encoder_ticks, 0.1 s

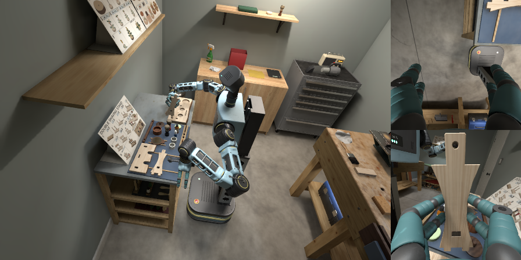R joints 49 62 -60 73 -18 93 154, 449 -242 189, -18 98 -4, 96 19 23, 31, tips 18 -23 130, 19 24 130, -19 25 130, -19 -24 130. L joints 122 115 -97 134 -83 115 -68, 263 420 218, 0 0 -100, 0 -100 0, 112, tips 19 66 131, 19 -66 131, -19 -66 131, -19 66 131. Torso joints 689. Base. Camera 227 1081 1155, 1 -74 -67, -99 -11 11
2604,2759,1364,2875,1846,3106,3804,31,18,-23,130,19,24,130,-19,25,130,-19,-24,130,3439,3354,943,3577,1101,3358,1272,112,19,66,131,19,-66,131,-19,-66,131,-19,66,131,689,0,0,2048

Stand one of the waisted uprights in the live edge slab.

2514,2844,1354,2922,1925,3026,3828,16,19,-2,122,19,-13,110,-19,-13,111,-19,12,112,3438,3353,942,3576,1100,3357,1273,112,19,66,131,19,-66,131,-19,-66,131,-19,66,131,689,0,0,2048
